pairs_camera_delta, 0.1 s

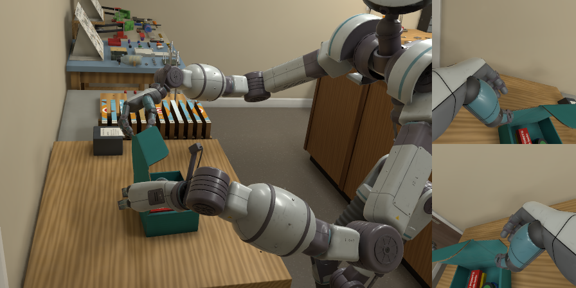R -255 -51 1466, 14 85 -51, -99 11 -10, 40, tips 21 28 153, 29 89 155, 5 88 154. L -180 126 1120, -22 12 97, 96 -18 24, 40, tips 21 -28 154, 30 -88 155, 6 -88 154. Base. Camera 1610, 9 -90 -43

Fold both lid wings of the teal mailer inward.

R: position x=+2 y=-2 z=+1 rotation rx=+0.0 ry=+0.4 rz=+0.3 grip=+1 thumb thumb_x=+0 thumb_y=-1 thumb_z=+0 middle middle_x=+0 middle_y=+0 middle_z=+0 | L: position x=+2 y=-1 z=+0 rotation rx=+0.0 ry=+0.0 rz=+0.1 grip=-1 thumb thumb_x=+0 thumb_y=+0 thumb_z=+0 index index_x=+0 index_y=+0 index_z=+0 middle middle_x=+0 middle_y=+1 middle_z=+0 | base forward=+0 left=+0 turn_left=+0.0
